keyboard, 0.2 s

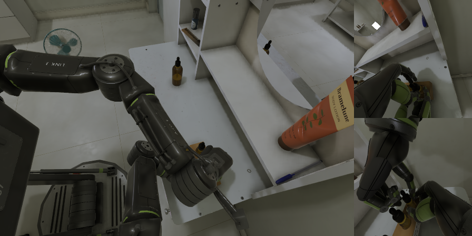R 123 556 122, 83 48 29, 33 1 -94, 7, tips 16 32 123, 15 64 125, 7 45 63, -10 43 56, -22 42 51. L 130 520 124, 1 100 0, -71 0 -70, 26, tips 15 -26 124, 23 -67 125, 7 -67 126, -9 -40 65, -21 -39 60. Base. Camera 594, 4 86 51, 100 -4 0

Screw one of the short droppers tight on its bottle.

R> s1 x7 L> a1 s1 q5 x11 thumb 0 -2 0 index 0 3 0 middle 0 3 0
